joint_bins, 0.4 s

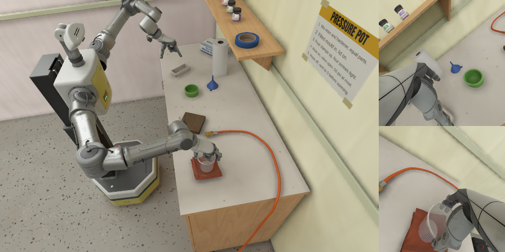R joints 58 88 -57 88 -102 55 -147, 650 -489 89, 0 0 -100, 98 -21 0, 74, tips 11 6 134, 26 97 136, 7 97 135, -11 47 60. L joints 99 78 -72 121 -99 78 -113, 530 200 222, 0 0 -100, -100 0 0, 74, tips 9 10 133, 16 -112 134, 7 -47 80, -11 -43 71. Torso joints 684. Camera 572 -1055 984, 1 65 -76, 99 -10 -7

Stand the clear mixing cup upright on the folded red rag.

128 128 128 129 127 129 129 145 128 126 128 128 129 128 128 129 128 128 128 128 128 128 128 128 128 128 128 181 128 128 128 128 128 128 128 128 128 128 128 128 128
